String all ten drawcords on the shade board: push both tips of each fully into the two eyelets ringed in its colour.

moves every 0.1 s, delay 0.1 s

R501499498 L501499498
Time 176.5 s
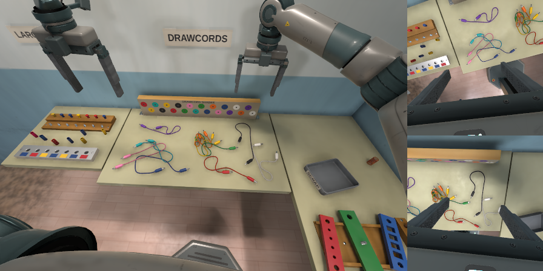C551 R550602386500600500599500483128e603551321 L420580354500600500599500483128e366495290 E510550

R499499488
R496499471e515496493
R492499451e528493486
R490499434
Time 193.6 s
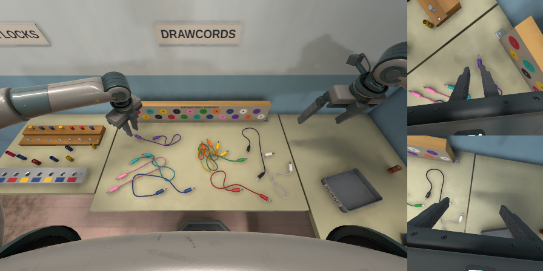C557 R606620343500598521600500501128e663555266 L422655354481598508545502589026e364575304 E500556

L499525506
hold
hold
hold
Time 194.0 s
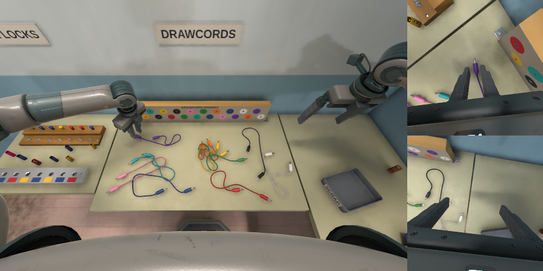C557 R606620343500598521600500501128e663555266 L422661356481598508545501589026e365578304 E500556

hold
L500510499501499500500
L500519499
L500520498
L500513499
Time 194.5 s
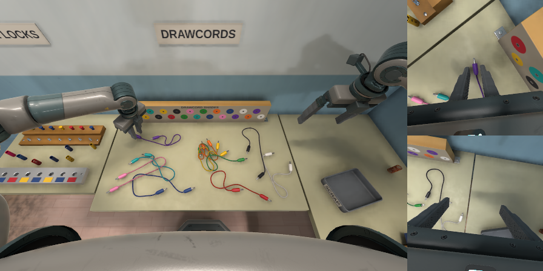C557 R606620343500598521600500501128e663555266 L422665356481598509545500590026e366580304 E500556

hold
L500501499500500499474
L500500499
hold
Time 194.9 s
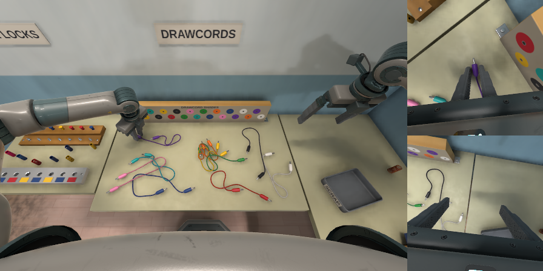C557 R606620343500598521600500501128e663555266 L422667356481598509544500590012e366581304 E500556

hold
L500497499
L503483499500502500500
L510466499500505500500
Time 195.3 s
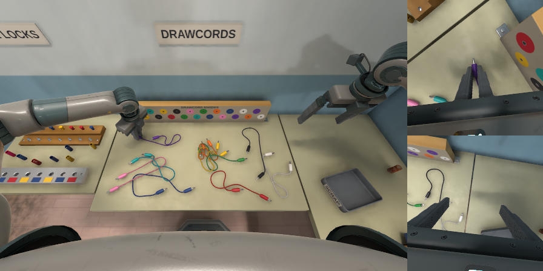C557 R606620343500598521600500501128e663555266 L422666356482598509545500589012e366580304 E500556

L527455500501510500500
L546455500500516500500
L564468501500520500500
L574481502499521500500e548497541
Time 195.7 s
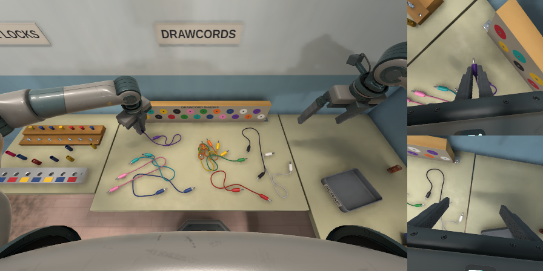C557 R606620343500598521600500501128e663555266 L435653357483598512558500582012e371576311 E500556

L580492502500521500500
L581497502500521500500
L581499501500522500500
L581499501500522500500
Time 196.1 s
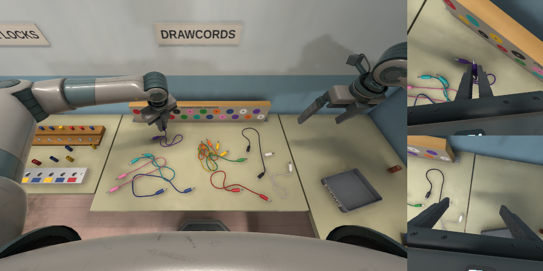C557 R606620343500598521600500501128e663555266 L461651357486598515576501565012e389577324 E500556

L582499501500522499500
L582499501501522499500
L582499501501522499500
L581498501501522499500
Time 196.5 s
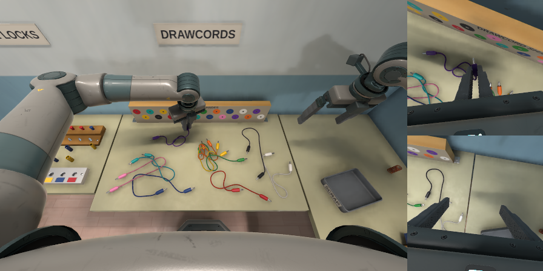C557 R605620343500598521600500500128e663555266 L488651358490598518590501544012e411578333 E500556

L581498502500521499500
L581498502500521499500
L581499501500521499500
L580500503501521499500
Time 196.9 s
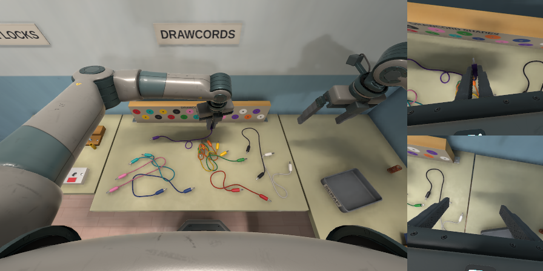C557 R605620343500598521600500500128e663555266 L515651359495598519598501522012e434577337 E500556

L572506511501520499500
L561512520501516499500
L540517527501511499500
L521518527
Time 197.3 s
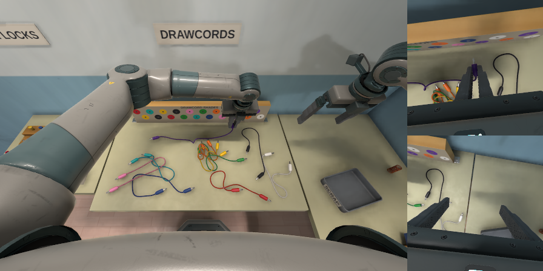C557 R605620343500598521600500500128e662555266 L537654364499598520600501502012e454577337 E500556

L506513520
hold
hold
hold
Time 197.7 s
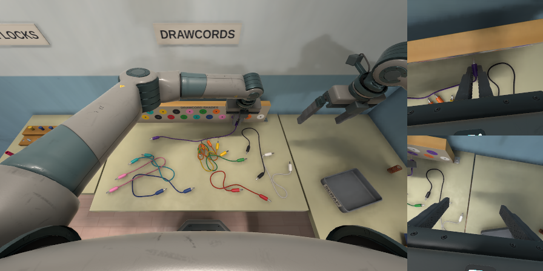C557 R605620343500598521600500501128e662555266 L539658370500598521600500500012e457578336 E500556

hold
hold
hold
hold
L498499499
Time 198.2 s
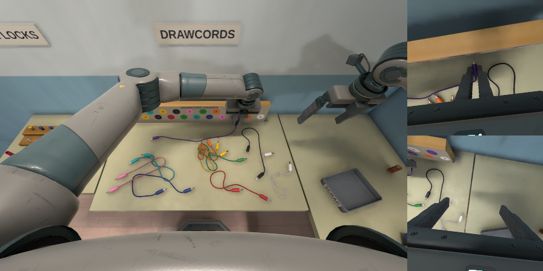C557 R605620343500598521600500500128e662555266 L539658370500598521600500500012e456578336 E500556

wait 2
L499499503
L500499506
L500498510499500500500
L500498511
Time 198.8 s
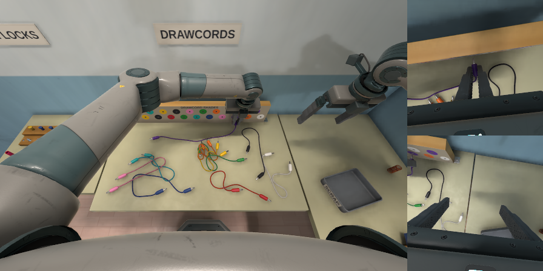C557 R605620343500598521600500501128e662555266 L539658371500598521600500500012e457578336 E500556

L499498514
L498499516
L498499520
L498499521
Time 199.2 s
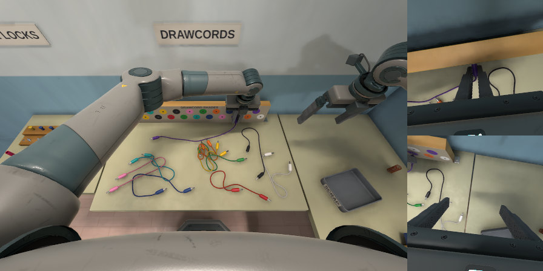C557 R605620343500598521600500501128e662555267 L539658375500598518600500500012e459578336 E500556

L498499520
hold
hold
hold
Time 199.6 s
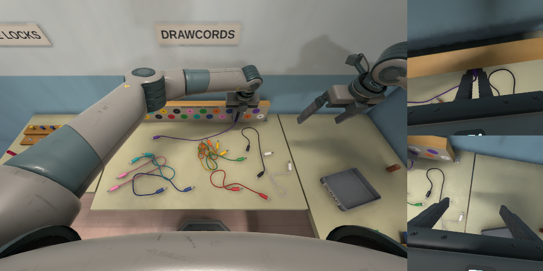C556 R605620344500598521600500501128e662555269 L539658377499599515600501500012e461578337 E500556

hold
hold
L498499508
L498498502
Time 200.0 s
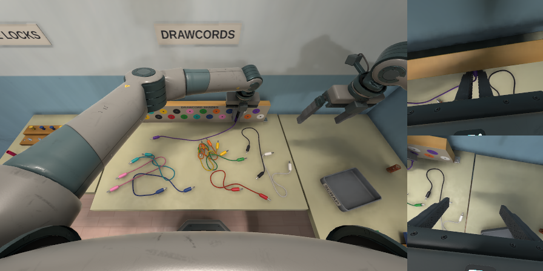C556 R605620344500598521600500501128e662555268 L539658377499599516600501500012e461578337 E500556

L498498499
L498498497
hold
hold
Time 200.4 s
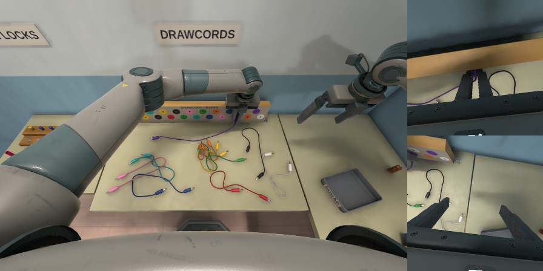C557 R605621343500598521600500501128e662555266 L539658375500598519600500500012e458578335 E500556

hold
hold
hold
L498497497501499500510
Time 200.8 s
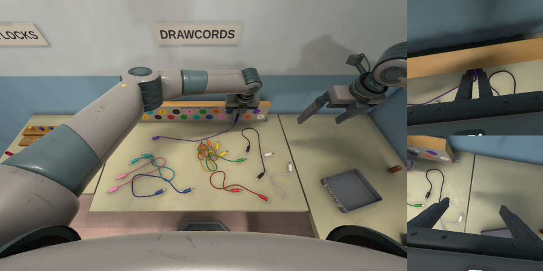C557 R605620343500598521600500500128e662555266 L539658375500598520600500500012e458578335 E500556

L498497497501499500508
hold
L499499499500500500500
R501499498 L500498498
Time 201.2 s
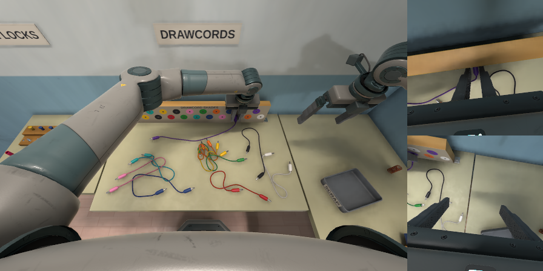C557 R605620343500598521600500501128e662555266 L539657375500598520600500501020e458577336 E500556

R510499490 L500488490
R521499480 L497477479500498500500e493494503
R534499468 L484476467500489500500
R543498460 L467482460500477500500
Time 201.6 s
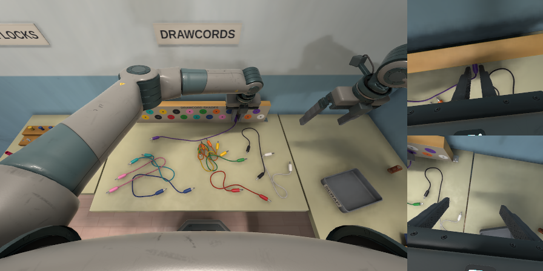C557 R611620338500598521600500501128e665554258 L538652370500598520600500504020e455576336 E500556

R545498458 L447492467500467500500
R541498462 L433497477500461500506
R532499470 L424500487500458500500
R524499478 L421501491499457501500
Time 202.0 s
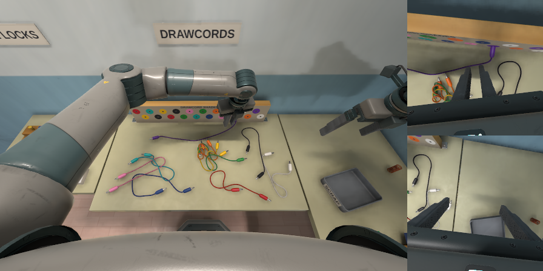C557 R623620327499598521600500501128e667550238 L522650362493598520593499536026e440577338 E500556

R514499487 L421501493499457501500e445512493
R507499493 L421501493499457501500
L421500493499457501500
L421500493500458500500
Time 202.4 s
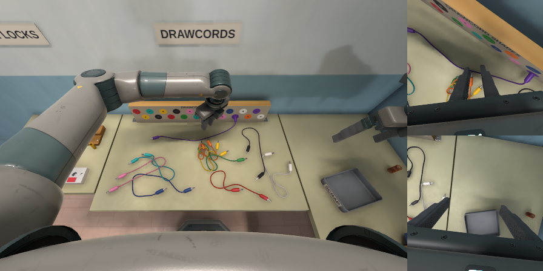C557 R629620323500598521600500501128e667549233 L497651360485598514565499576026e421581335 E500556

L422500493500458500500e442499485
L422500493500458501500e442492484
L423501493499458501500e443491481
L424503493499458501500
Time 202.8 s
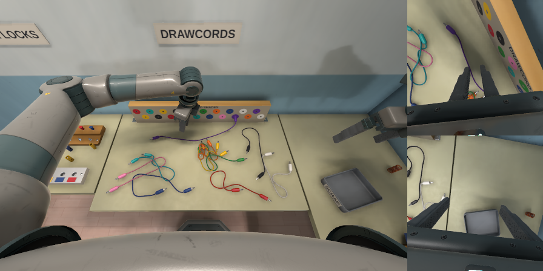C557 R629620323500598521600500501128e668549233 L472651357481598505523499597026e401580329 E500556

L427510494500460500500
L434518494500463500500
L451525495500473501500
L469528496500484501500
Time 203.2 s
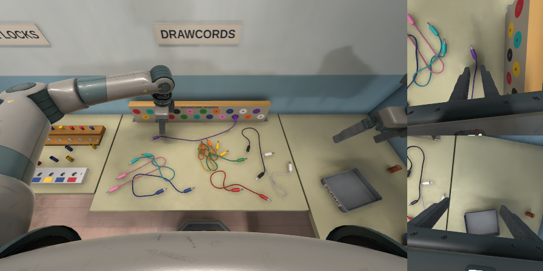C557 R629620323500598521600500501128e668549233 L449655356481598495478500598026e385582320 E500556

L486521498500493501500
hold
L498503499
hold
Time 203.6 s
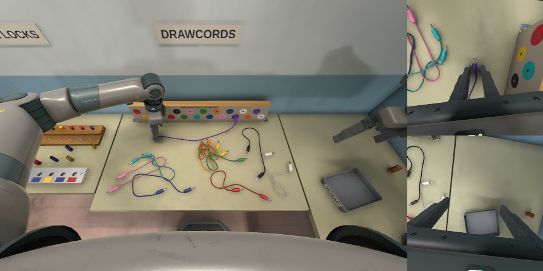C557 R629620323500598521600500501128e668549233 L443661355480598493468500595026e383584318 E500556

hold
hold
hold
R498498499
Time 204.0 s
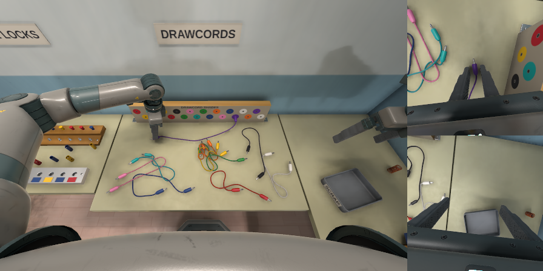C557 R629620323500598521600500501128e668549233 L443661355480598493468500595026e383584318 E500556

hold
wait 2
L500510499
L500519499500499500500
L500520498
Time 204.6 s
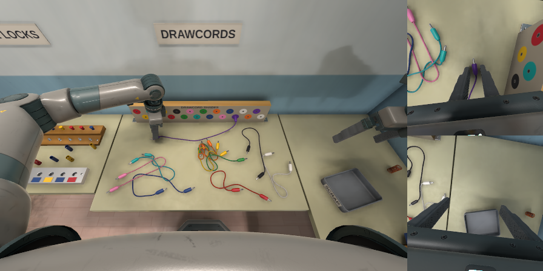C557 R629620323500598521600500501128e668549233 L444664355480598493468500595026e384586318 E500556

L500513499
hold
L499502499501500499474
L499500499
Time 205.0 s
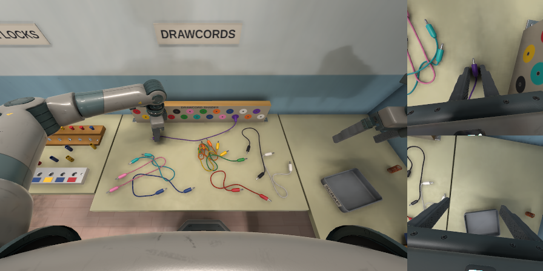C557 R629620323500598521600500501128e668549233 L444667355480598493468500595021e384587317 E500556

hold
L499499499500500500500
L500497499
L502484499500503500500
L507469500500507500500
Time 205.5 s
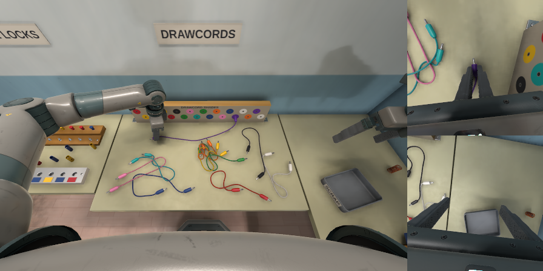C557 R629620323500598521600500501128e668549233 L444667355480598493468500595012e384587317 E500556

L521455500500516500500
L537452500500524500500
L555461501500530500500
L566474502500533500500
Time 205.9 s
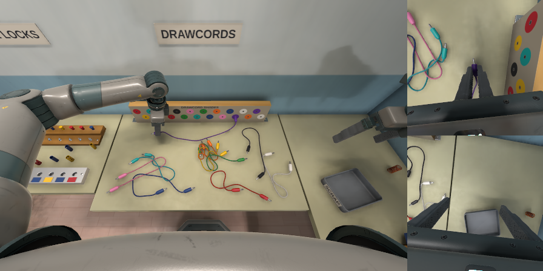C557 R629620323500598521600500501128e668549233 L452654356480598498486499599012e390580323 E500556

L572485502499533501500
L575490502500534500500
L575491502500533500500
L575492502500534499500
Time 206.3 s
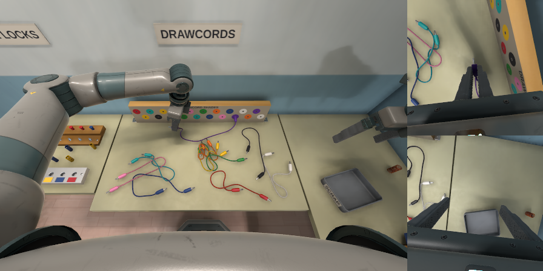C557 R629620323500598521600500500128e668549233 L475648357479598505524500597012e409578332 E500556

L575493502500534499500
L576493502500534499500
L576493502501534499500
L576492502501533499500
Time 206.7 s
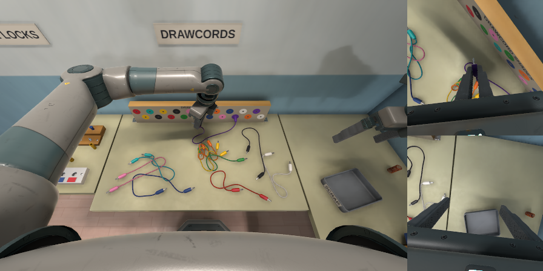C557 R629620323500598521600500500128e668549233 L500647358483598511559501581012e430575338 E500556

L576492502501533499500
L575492502500534499500
L575492502500534499500
L576492502501534499500
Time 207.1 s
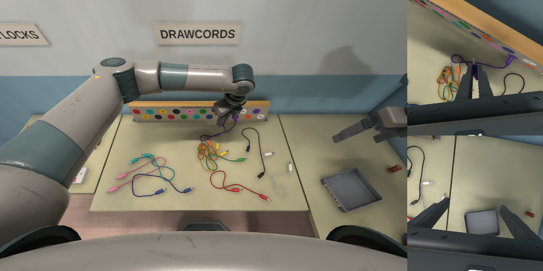C557 R629620323500598521600500500128e667549233 L525644359488598517585501553012e451571338 E500556

L576492502501534499500
L574494504501533499500
L565501514501529499500
L553509523501523499500
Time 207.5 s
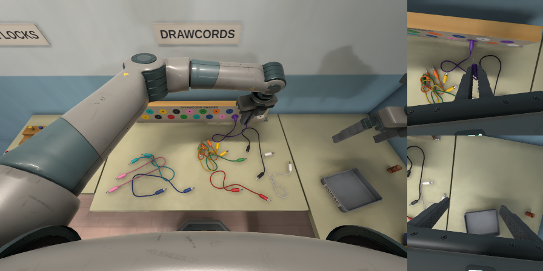C557 R628620323500598521600500500128e667549233 L550642360496598520598501517012e471568335 E500556

L533515528501514499500
L517516527
L504511519
hold
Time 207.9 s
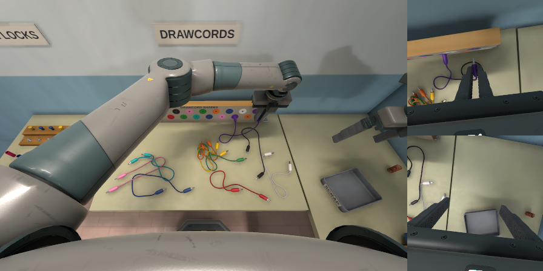C557 R628620323500598521600500500128e667549233 L562647369499598521600501501012e480570331 E500556

hold
hold
L499499499500500500500
hold
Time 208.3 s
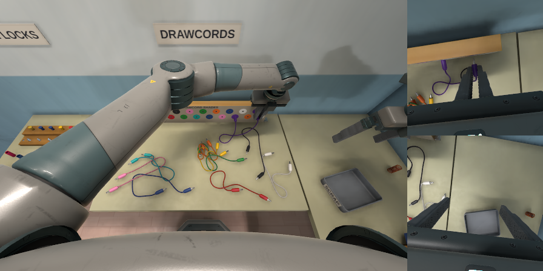C557 R628620323500598521600500501128e667549233 L562648370500598521600500501012e481570331 E500556

hold
hold
L499499502
L500499505499500500500
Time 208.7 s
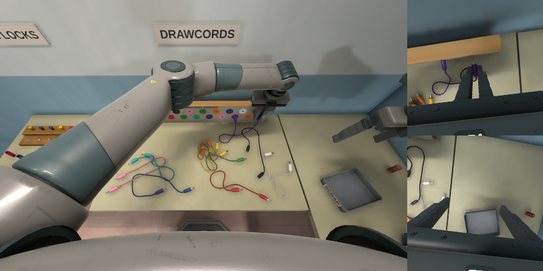C557 R628620323500598521600500500128e667549233 L562648371500598521600500501012e481570331 E500556

L500499508
L500499510
L499499513
L498499517
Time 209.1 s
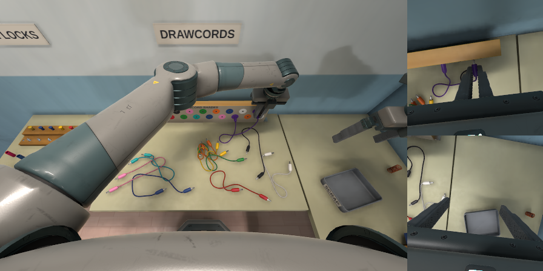C557 R628620323500598521600500501128e667550233 L562648374500598519600500501012e483570330 E500556

L498499520
L498499521
L498499520
hold
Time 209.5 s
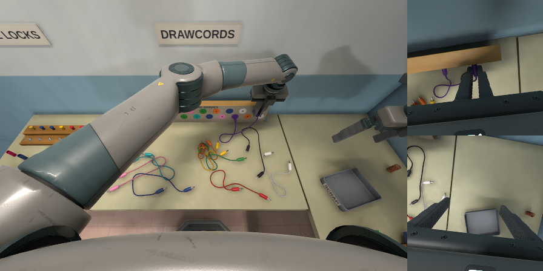C556 R629620324500598521600500501128e668550235 L563648377499599516600501501012e487570330 E500556

hold
hold
hold
hold
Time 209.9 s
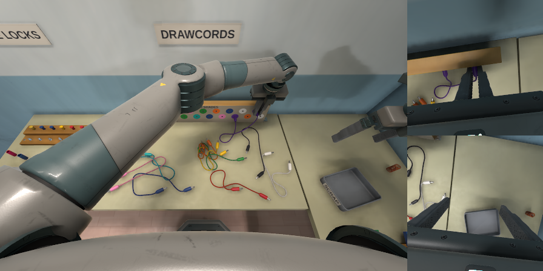C556 R629620324500598521600500501128e668550235 L563648378499599516600501501012e488570329 E500556

L498499508
L498499502
L498499499
L498499497
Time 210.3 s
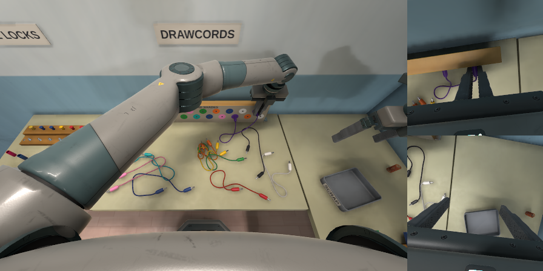C557 R628620324500598521600500501128e667550234 L562648376499598519600501501012e485570330 E500556

hold
L498498497
hold
hold
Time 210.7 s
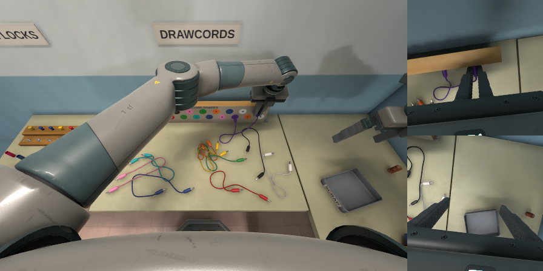C557 R628620323500598521600500500128e667549233 L562648376500598520600500501012e483570330 E500556

hold
L498498497500500500510
L498498497500500500508
hold
hold
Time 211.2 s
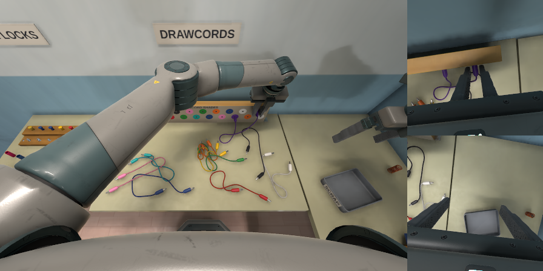C557 R628620323500598521600500501128e667549233 L562648375500598520600500501020e483570330 E500556

L500497497
L500487488e498498501
R497500499500501500460 L497476477
R489502499500504500460 L482473465
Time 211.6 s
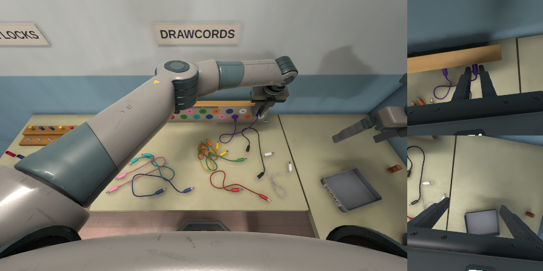C557 R628620323500598521600500500128e667549233 L562646374500598520600500501020e482569331 E500556

R478505499500508500460 L463478460
R467509500500512500460 L442485465
R460512501500515500460 L428488474
R455515502500518500478 L421489482
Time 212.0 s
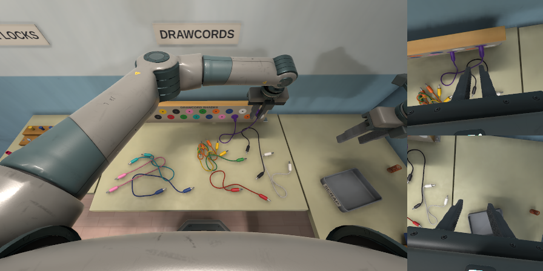C557 R621622323502598521600500491036e667551240 L551639363500598521600499500020e462566338 E500556

R452516501500520500500 L419489486e422498510
R450516501500521500500 L419489487e422498505
R450516500500521500500 L419489487e424495501
R450516501500521500500e484518563 L419489487e423493496
